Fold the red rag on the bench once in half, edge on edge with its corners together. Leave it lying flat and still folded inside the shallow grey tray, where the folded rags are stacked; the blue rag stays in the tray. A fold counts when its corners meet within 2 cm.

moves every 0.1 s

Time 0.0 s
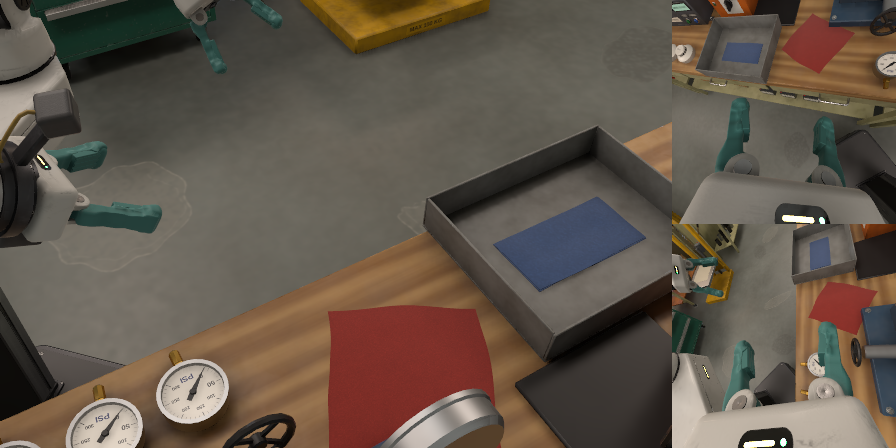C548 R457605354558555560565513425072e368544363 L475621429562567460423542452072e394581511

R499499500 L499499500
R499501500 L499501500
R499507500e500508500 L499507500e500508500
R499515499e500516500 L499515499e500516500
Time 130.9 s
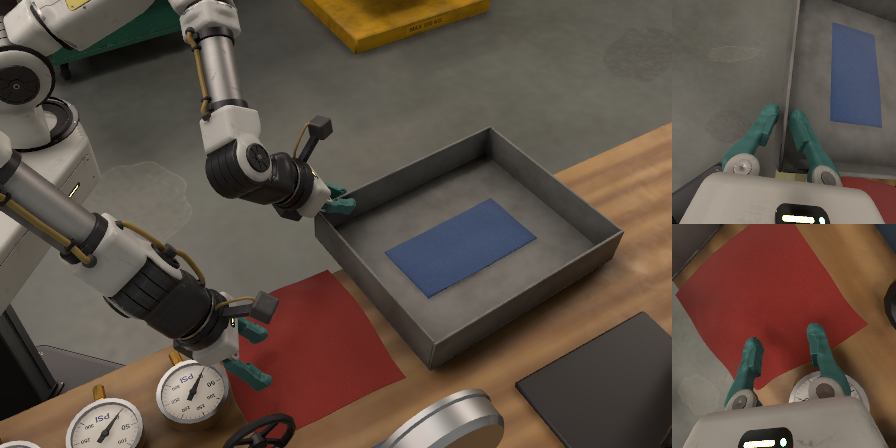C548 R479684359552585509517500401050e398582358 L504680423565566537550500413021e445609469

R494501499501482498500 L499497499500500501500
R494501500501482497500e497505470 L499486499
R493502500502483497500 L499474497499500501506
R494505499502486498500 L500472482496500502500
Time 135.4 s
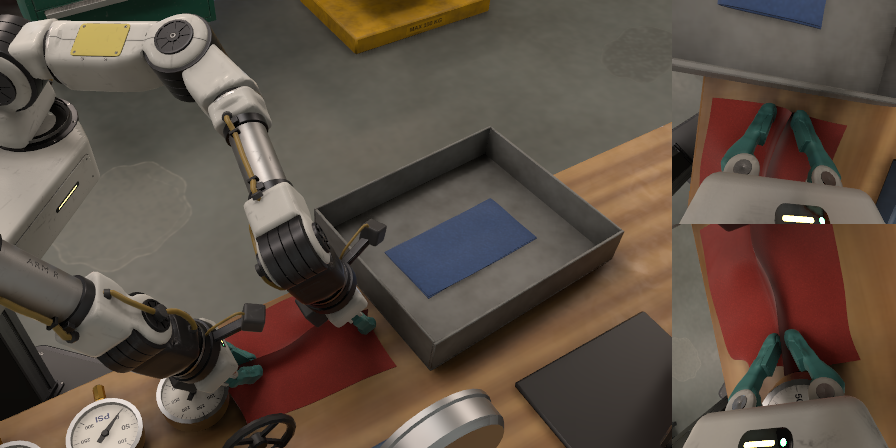C548 R476690360550582528549500413003e399587339 L509690379539590522548500412015e453629437

L499502501500500500492
L499502501500500501494
hold
L500502501
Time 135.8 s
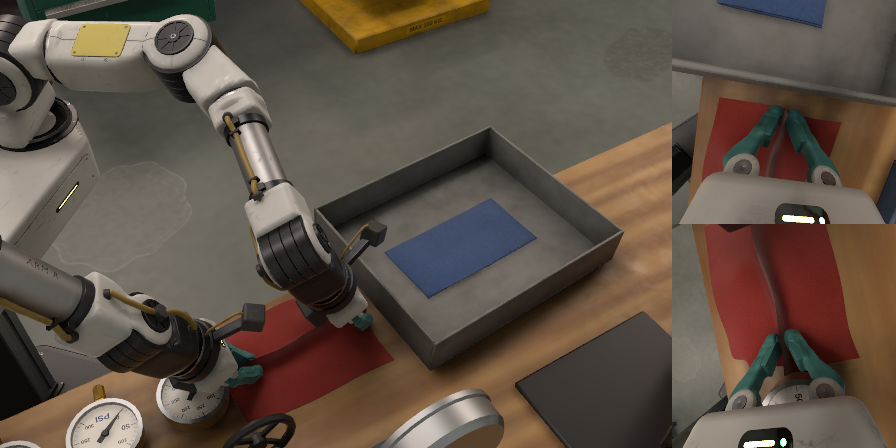C548 R475690360550582528549500413003e399587339 L509690379538590521548500412003e453629437

hold
hold
hold
L499503501
hold
hold
hold
hold
L500502501
hold
hold
L499503501
hold
hold
hold
hold
L500502501
hold
hold
L499503501
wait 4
L500502501
hold
L499503501
hold
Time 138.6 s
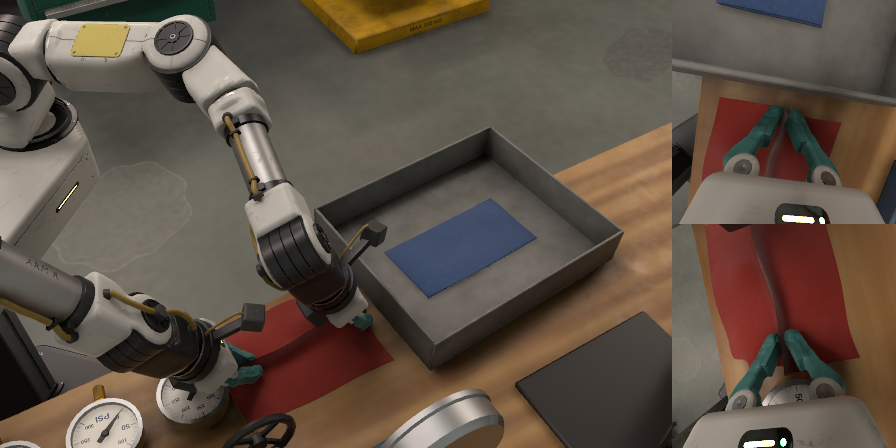C548 R475690360550582528549500413003e399587339 L509690379538590521548500412003e453629437

hold
hold
L499502501
hold
hold
L499503501
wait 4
R500492500496500499500 L500493501497499498500
R500481500492500497500 L501481501493499496500
R502467501489501495500 L503467502489500494500
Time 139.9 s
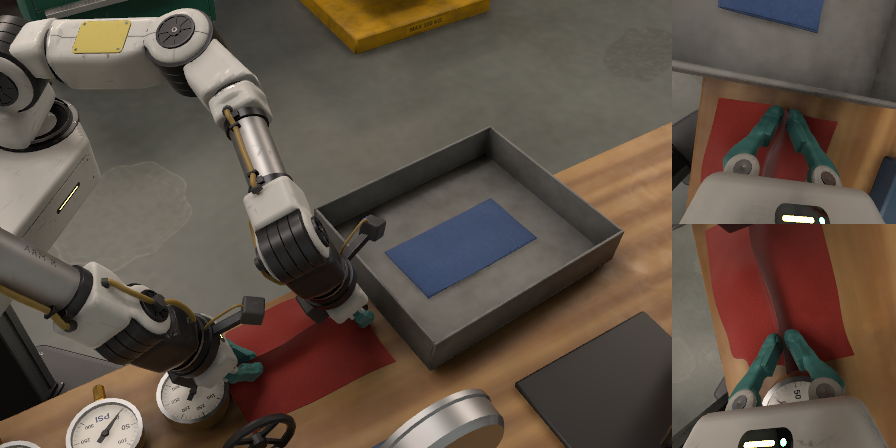C548 R476686360552582524549494413003e397584343 L510687379541590518549495413003e453627440

R503459503487500493500 L504459503486500492500
R506453504485500492500 L507453503485500492500
R508452504485500492500 L509452504485500492500
R509460504488500493500 L509461504488500493500
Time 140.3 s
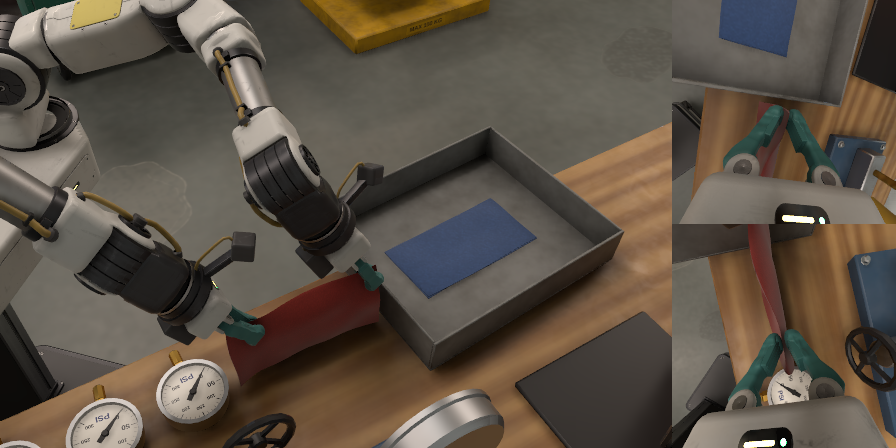C548 R478668361561579508547472417003e387576360 L513668380551586500547472416003e452617451

R507472503491500495500 L507473503491500495500
R506479501493500496500 L506479501493500497500
R506481501493500496500 L506481502494500497500
R506481502493500496500 L506480503494500496500
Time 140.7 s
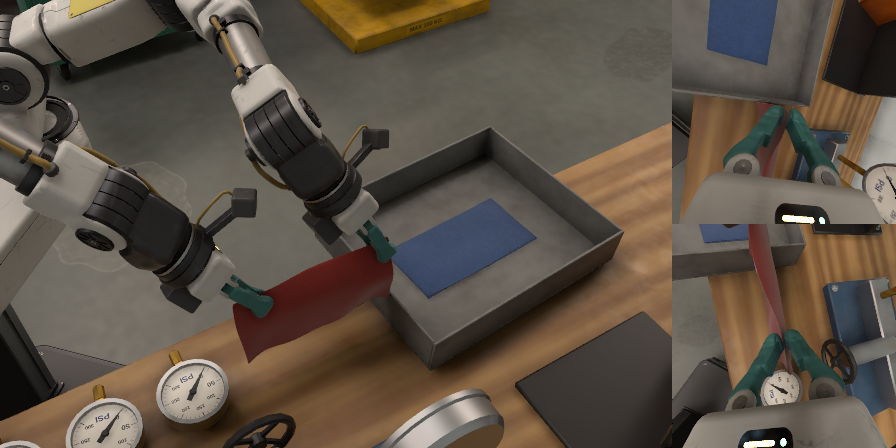C548 R481658362566575499545460421003e382574366 L516658381556582490545460420003e450614456

R516482509491500495500 L516481509491499494500
R531484516488499493500 L530483516487499492500e500509520
R543488521485499491500e524520552 L542490524486499492500
R547494523485499491500e530528554 L546496527486498492500
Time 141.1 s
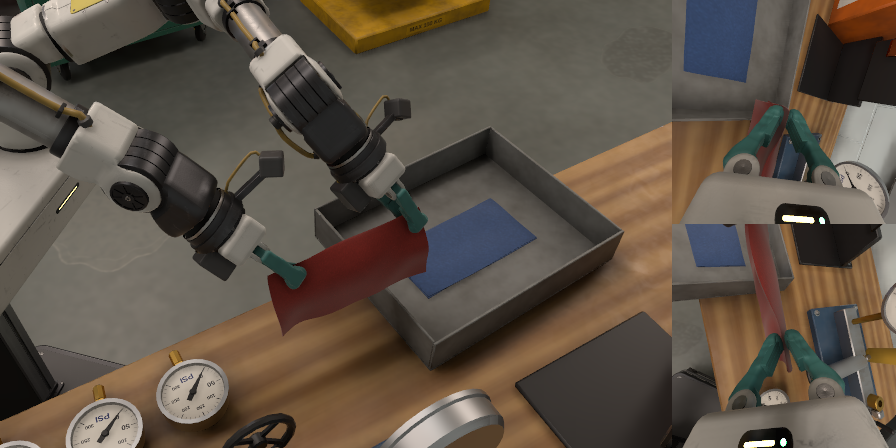C548 R493652367572568489542444429003e387579381 L527652387563574478542444429003e450617463

R548497524486498491500e530534551 L546498527486498491500
R547500523487498491500e530541548 L546498526487498491500
R546500523487498491500 L545498525487498491500
R547500523486498491500 L546499526486498491500
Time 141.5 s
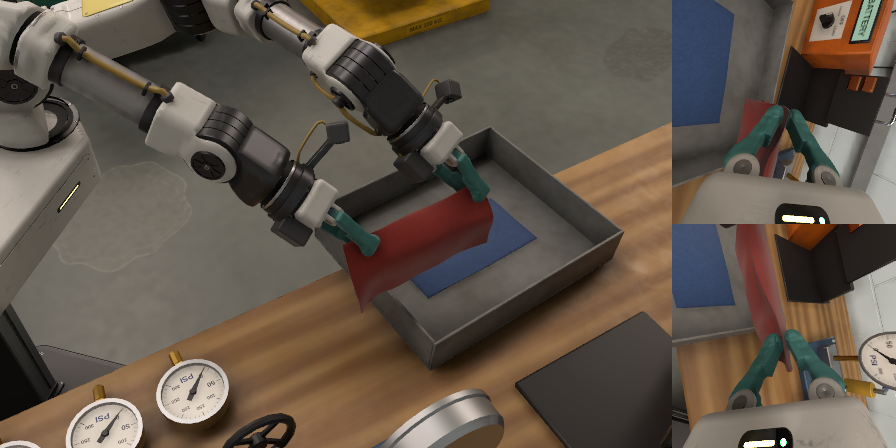C548 R514651377580556479536427442003e399595401 L547651398572561467536427442003e451624468

R547503523486498491500 L546501526487498491500
R545507523487498492500 L545504525487498491500
R537512519490498493500 L537509521489499492500
R528517514493499495500 L527514516493499494500
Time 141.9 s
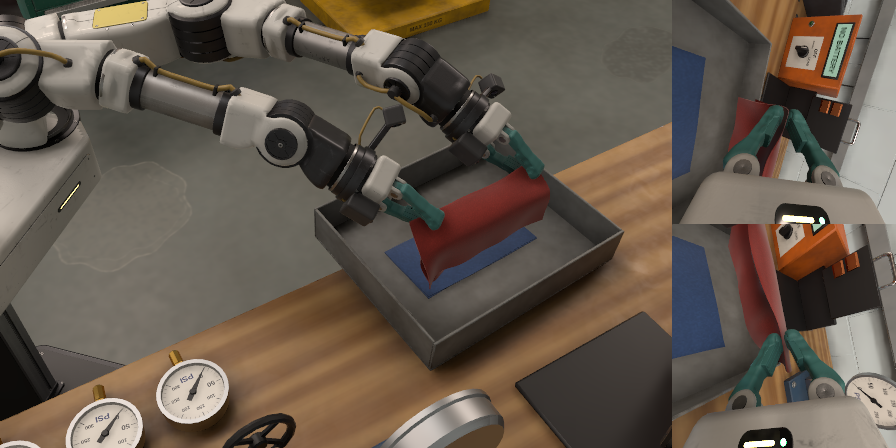C548 R533653387586543472529414458003e410619410 L566653409578546459528414457003e454635464

R515514507496500497500 L515511508496499496500
hold
R499502497500500499500 L499500500
hold
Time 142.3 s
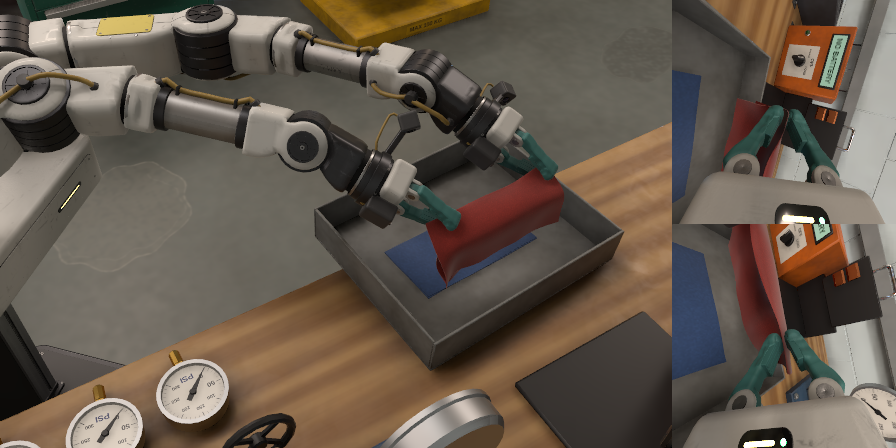C548 R537656389587539470526412461003e413627410 L570656411580542458526412461003e455638461

R499501498
hold
L498499499
R498499498
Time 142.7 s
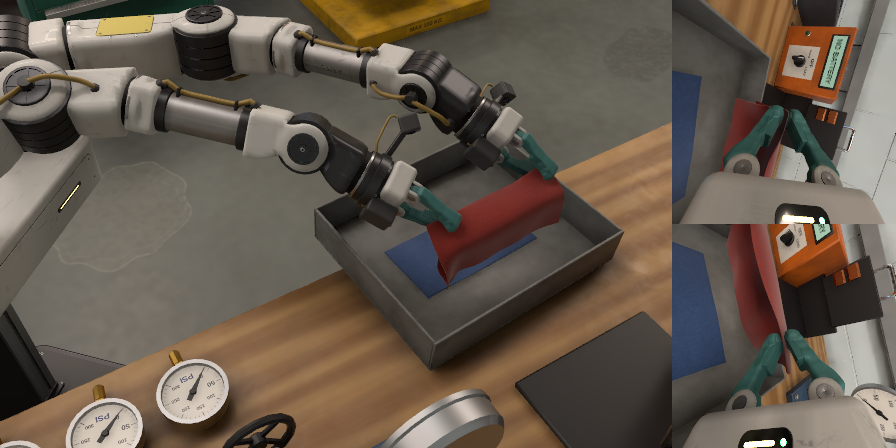C548 R537656389587539470526412461003e413627410 L570656411580542458526412461003e455639461

R498499497 L496498498
R498500497
hold
hold
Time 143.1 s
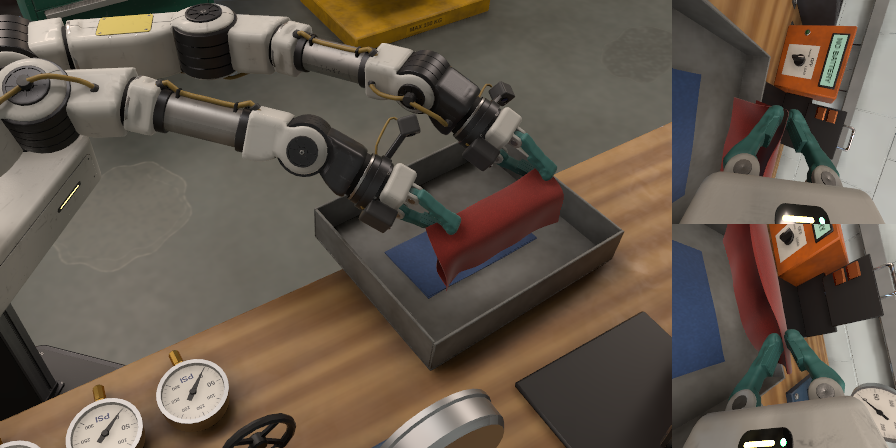C548 R537657388587539470526412461003e413627410 L570656411580542458526412461003e455638462

hold
hold
hold
hold
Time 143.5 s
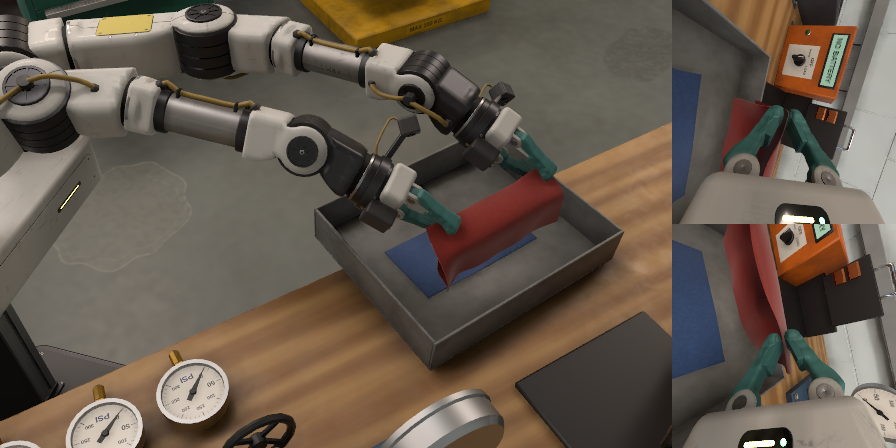C548 R537657389587539470526412461003e413627410 L570656411580542458526412461003e455638462

hold
hold
hold
hold
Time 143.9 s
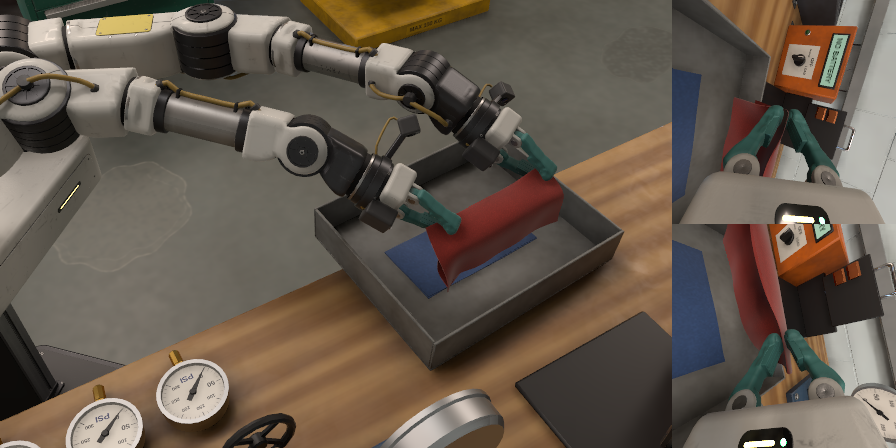C548 R537657389587539470526412461003e413627410 L570656411580542458526412461003e455638462

hold
hold
R498506500 L498506500
R498514501 L498515501
R498522502 L498523503
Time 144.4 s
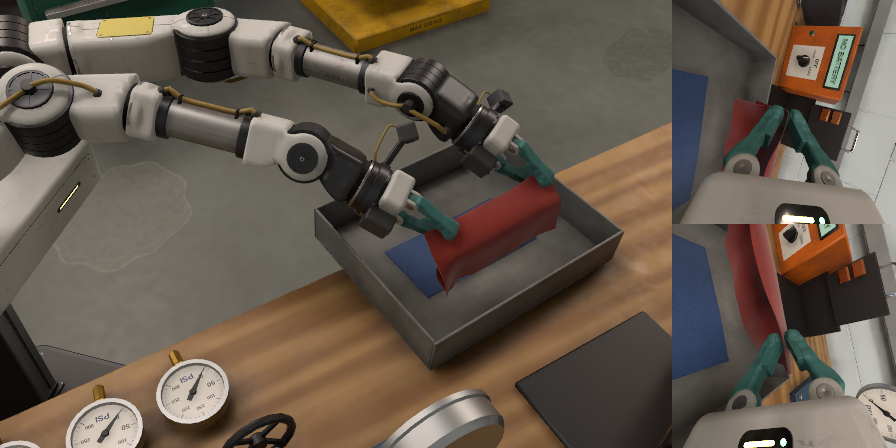C548 R537661389587539470526412461003e413629410 L570661411580542458526412461003e455640462

R498527504501500500500 L498526505501500500500
R497528509503500502500 L497527509503500502500
R496526513506500504500 L495526514506500504500
R494524517508500505500 L493524518508500505500
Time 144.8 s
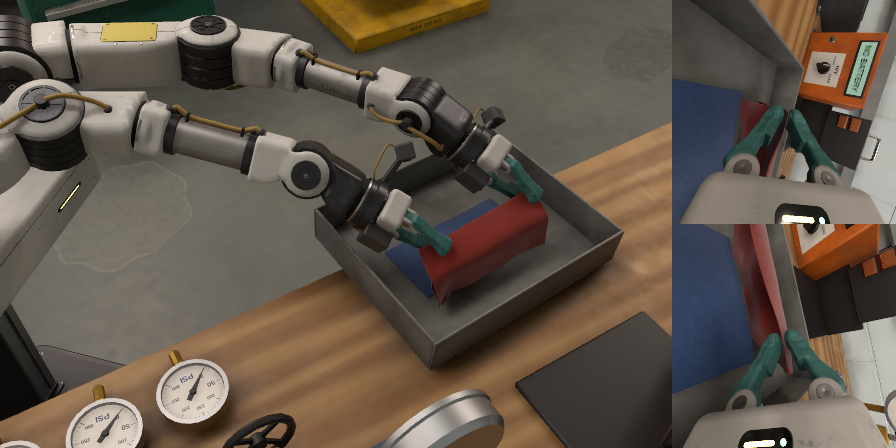C548 R536673394585544473529415456003e414635411 L569672416579548460529415456003e454644464

R493522520509500505500 L492522520509500506500
R491520522509500506500 L491519522509500506500
R489518523509500506500 L489518523509500506500
R487514524508500505500 L486514524508500505500
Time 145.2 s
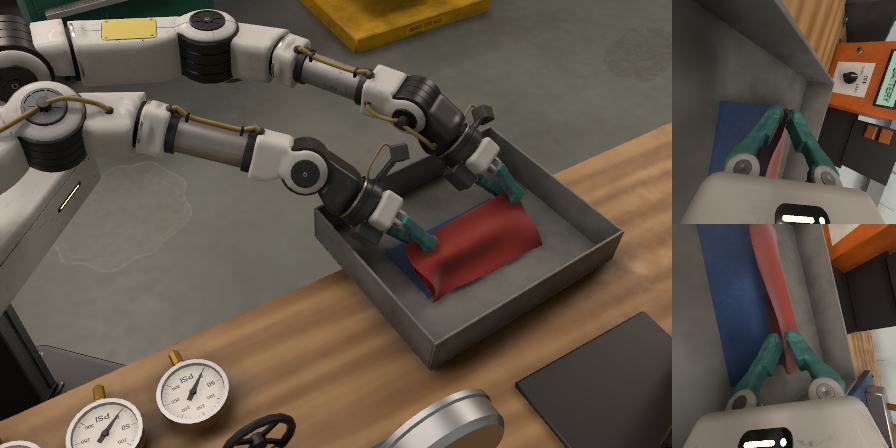C548 R533681403582554479536424445003e413636412 L566681426574558467536424446003e453645468

R485512524507500505500 L484511524508500505500
R485508521506499504500 L485508521506500504500
R488505515504499503500 L488505515504500503500
R493502508 L493502508
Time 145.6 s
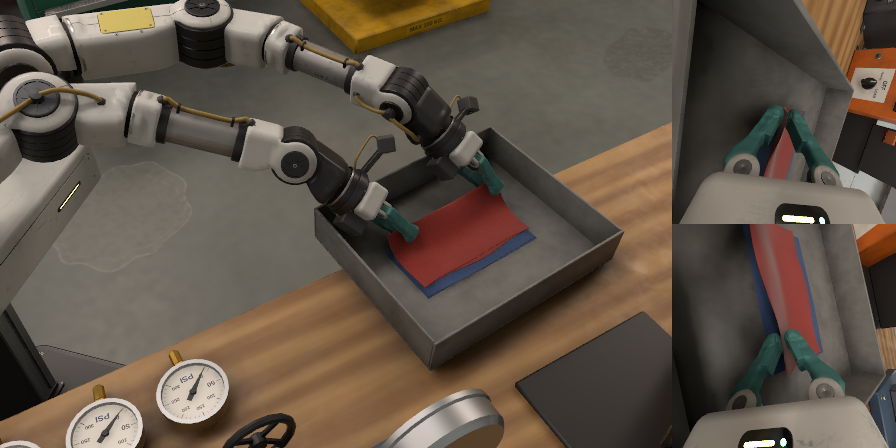C548 R527685411579559483540430441003e410635414 L560685434571564472539430440003e451643476

R497499502501500500500
L498499499
L498498499
hold
hold
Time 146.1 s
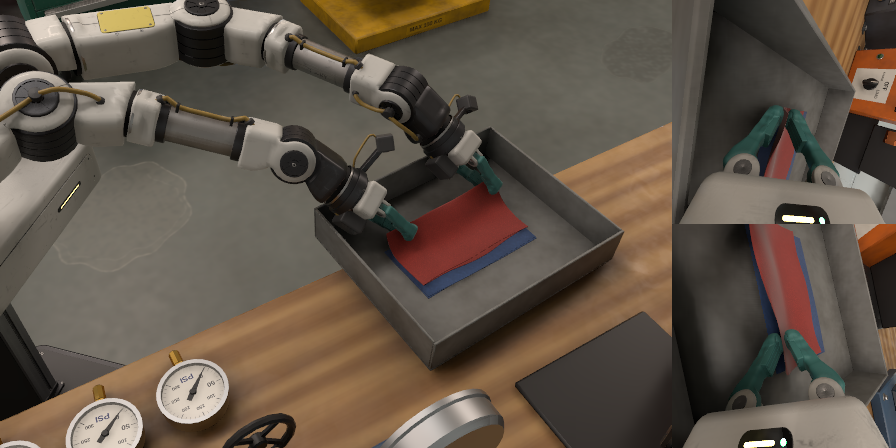C548 R527685412579559484540430440003e410635415 L560685434571565472539430440003e450643477

hold
hold
R499498499
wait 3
R498499500500500500512 L498499500500500500512
hold
hold
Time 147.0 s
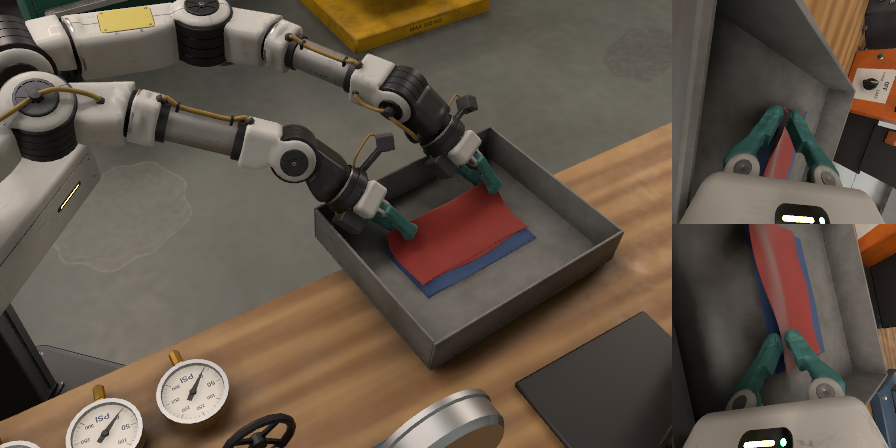C548 R527685412579559483540430440003e410635415 L560685434571565472540430440003e450643477

hold
hold
hold
R499498499501500500509 L499498499501500500509
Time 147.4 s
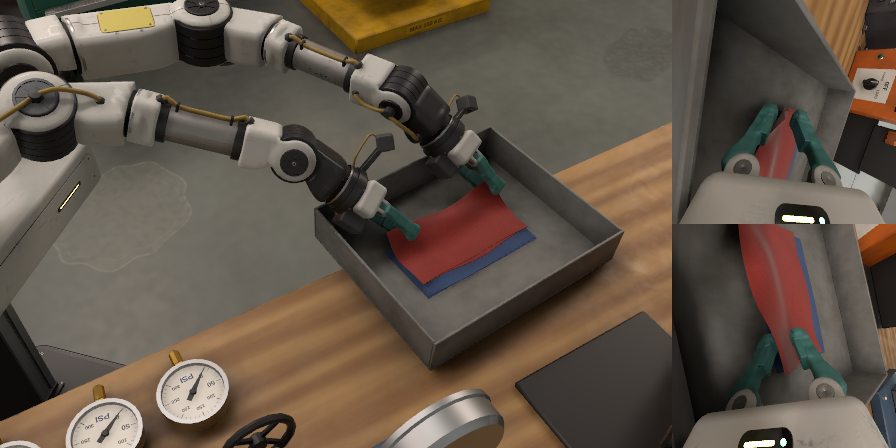C548 R527685412579559483540430440015e410635415 L560685434571565472540430440015e450643477

L499498499501499499500
hold
L498499499500500500500
R497496501 L497495502
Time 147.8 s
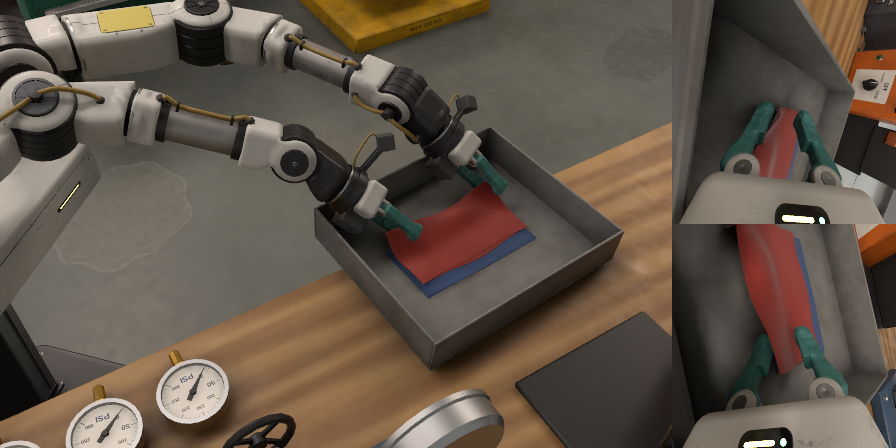C548 R527685412579560484540431440024e410635414 L560685434572564473540431440024e450643477

R494490505 L494490506
R493482509 L492483509
R492474509 L491477511
R494470505 L491473509
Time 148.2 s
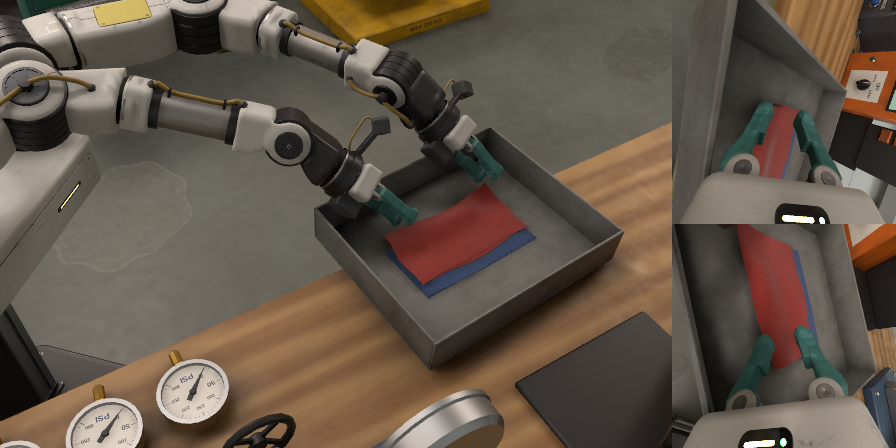C548 R525678415579559484540431440024e407631416 L558679438571565473540431440024e448640482

R495468501 L491473507
R493470492504501501503 L487476503505500501503
R487474482511502502500 L479482499512498502500e493479507
R481479474516503502506e492450484 L472487496517497502504e494476506
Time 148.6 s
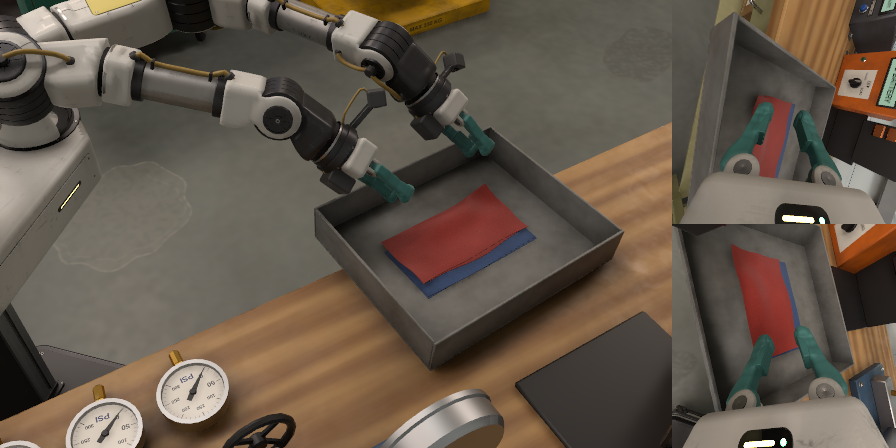C548 R522666412578561487540436435024e404620416 L553670439571567478541436435024e445632486

R478483472517503502500e493447476 L469491495518497503500
R478486472518503503508 L469493494519497503506
R478487472518503503500 L469493495519496503500
R478486471518503503503 L469493495519496503500
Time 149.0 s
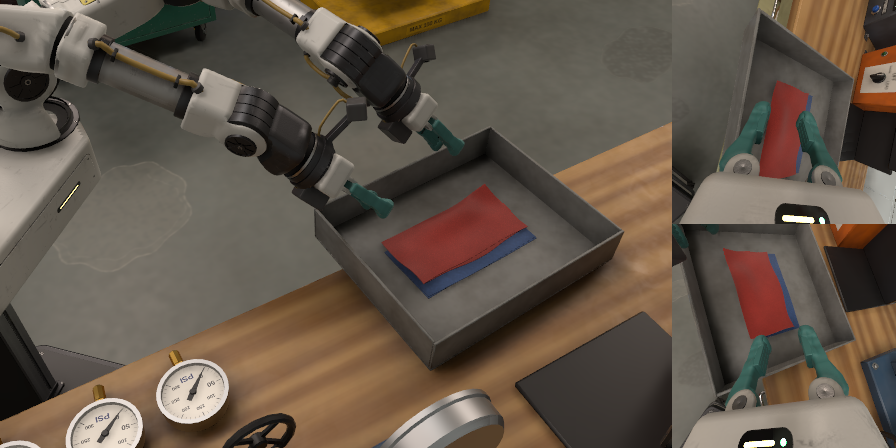C548 R514660401576565500538456419032e401598403 L540666438569572500546456423030e443621486

R478486471518503503500 L469492494519497503500
R479486471518502503500 L469493494519497503504
R479485471518502503500 L469493494519496503500
R478485471518503503505 L468493494519496503500
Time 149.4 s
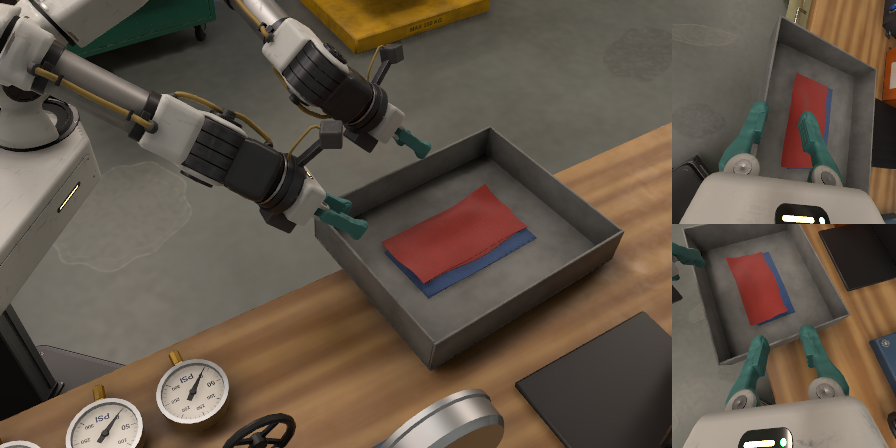C548 R505654389573566514536479409035e397584383 L527664435566572523551480416034e441612481

R478485471518503503500 L467493493519496503500
R478484474515502503500 L463498488516497502500
R478484478509501502500 L459509479510498502500
R481486484 L460515476504499501503
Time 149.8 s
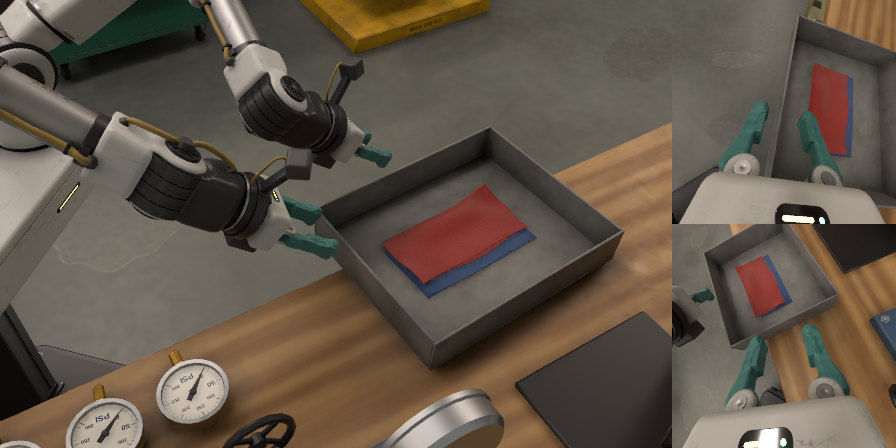C548 R496648379572565525534499406040e390578373 L512664430563567540554499416034e441606475

R485489489 L466515479501499501503
R491492494 L477511486500499501503
R495496497 L489506493
L496501498
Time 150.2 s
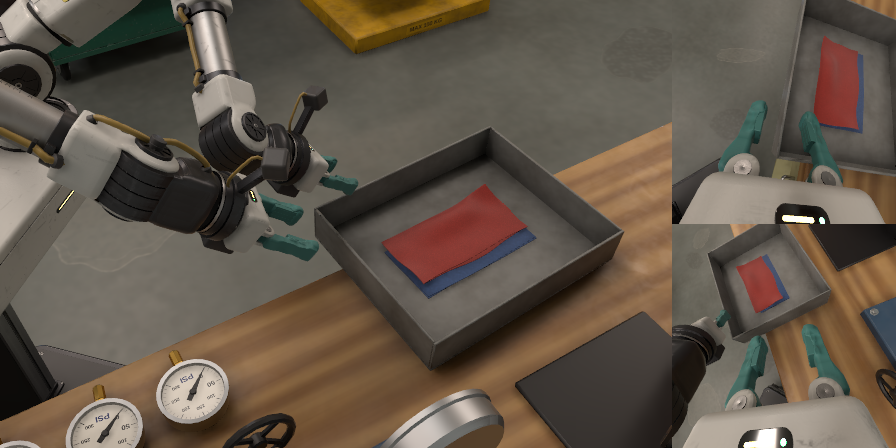C548 R492645376572565526534500406040e385576371 L503669424562567541555500417037e443606472

hold
hold
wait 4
L500500500
R499499500
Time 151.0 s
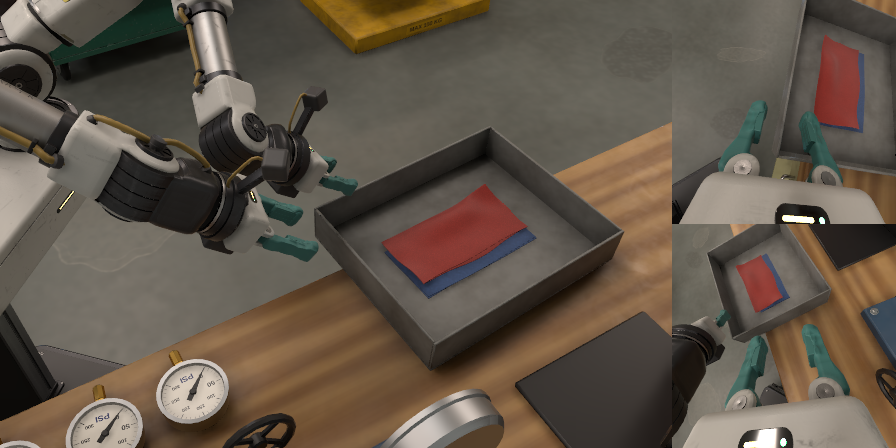C548 R492645376572565525534500406040e385576371 L503669424562567541555500417037e443607471

L500499500
hold
R499499500
L501499501500500500495
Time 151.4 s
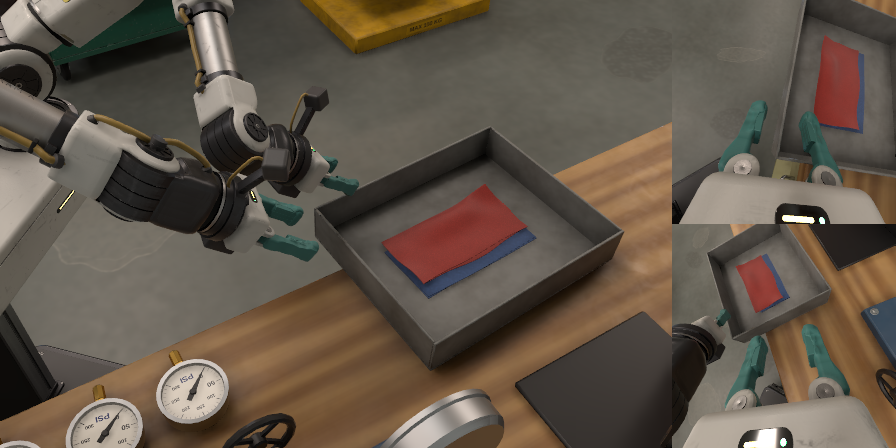C548 R492645376571565525534500406040e385576371 L503669424562567541555500417037e443607471

L511501503
L524502506500500500488
L537503509
L546504511500500499482e511518495
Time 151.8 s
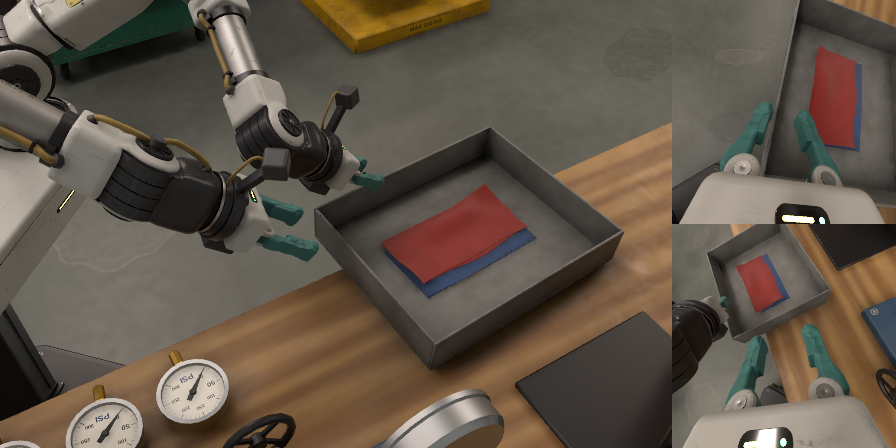C548 R492645376572565525534500406040e385576371 L515670427561567541556500417020e445609471

L550504512e513522493
L550504512500500499493
L551504512
L550504512500500499496
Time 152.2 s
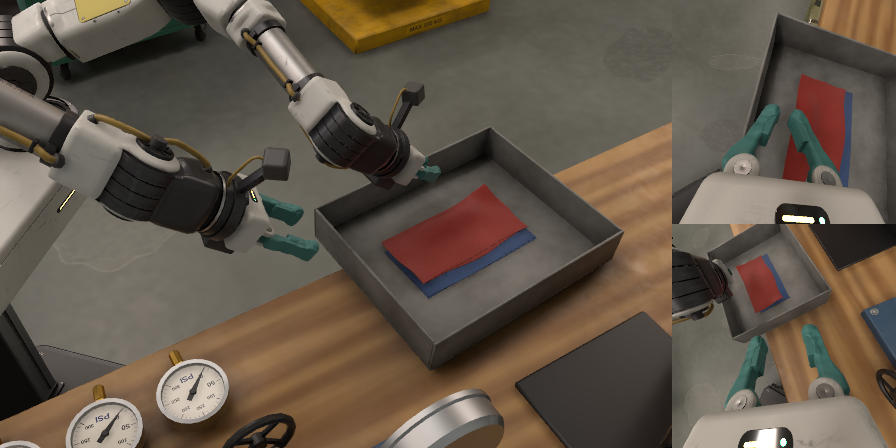C548 R492645376572565525534500406040e385576371 L537673432561567542556501417006e450618466

L550504512
L548506511500501499495
L538518510
L526530507
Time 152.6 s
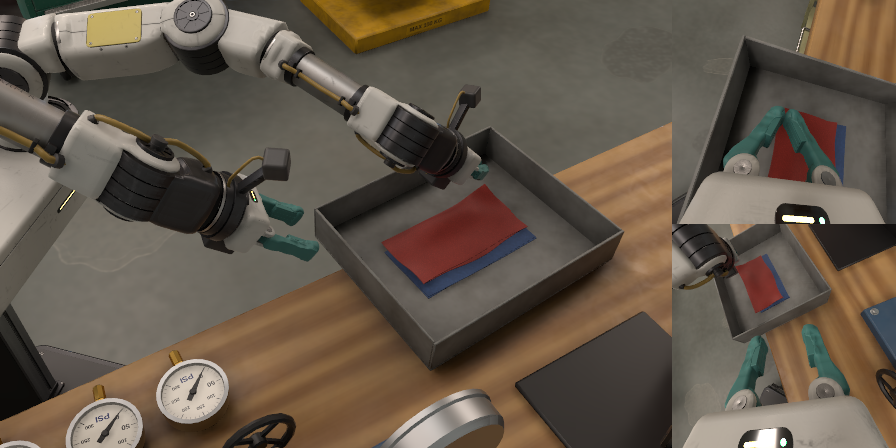C548 R492645376572565525534500406040e385576371 L555679437560568542556501417000e455630454

L513529503
L504523500
L499515499
L498511500500500499500
